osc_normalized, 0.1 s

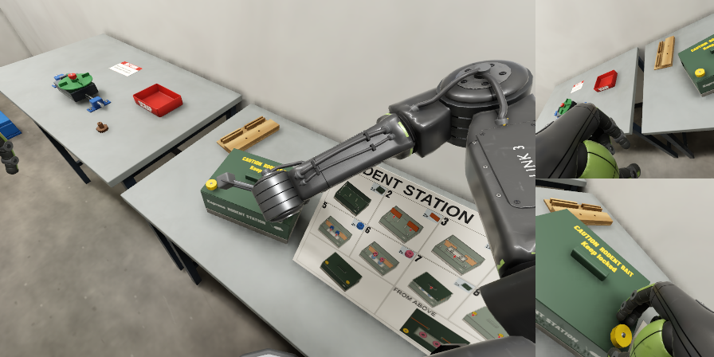R 429 -119 117, 1 0 -100, 85 -52 1, 35, tips 15 22 124, 24 71 125, 6 72 125, -10 39 64, -21 38 57. L 433 331 334, 0 1 -100, -94 34 0, 11, tips 15 -29 124, 15 -65 126, 6 -44 74, -10 -40 66, -21 -39 59. Base. Camera 99 -14 628, 64 -13 -76, -20 -98 0

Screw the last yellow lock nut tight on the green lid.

[0.000, 0.002, 0.006, -0.002, 0.001, 0.142, 0.28, 0.000, 0.000, 0.000, 0.000, 0.000, 0.000, 0.000, 0.000, 0.000, 0.002, 0.006, 0.002, -0.003, 0.007, 0.005, 0.000, 0.000, 0.000, 0.000, 0.000, 0.000, 0.78, 0.000, 0.000, 0.000, 0.000, 0.000, 0.000, 0.000, 0.000, 0.000, 0.000, 0.000, 0.000, 0.000, 0.000, 0.000, 0.000, 0.000, 0.000]
